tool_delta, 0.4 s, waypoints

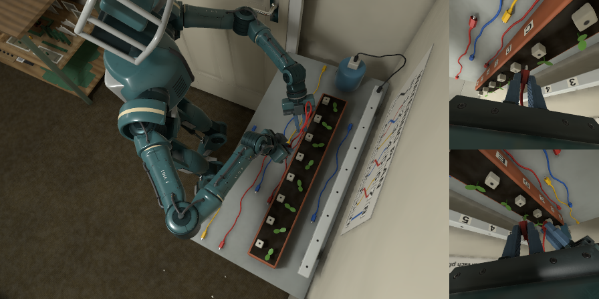R 86 1007 416, 53 82 23, -51 9 86, 14. L 147 1053 512, 14 80 -58, 99 -15 3, 14. Base. Camera 2026, -12 92 38, 99 13 0

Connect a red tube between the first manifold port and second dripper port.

R500500499500500500486 L500499500500500500486 B517540569
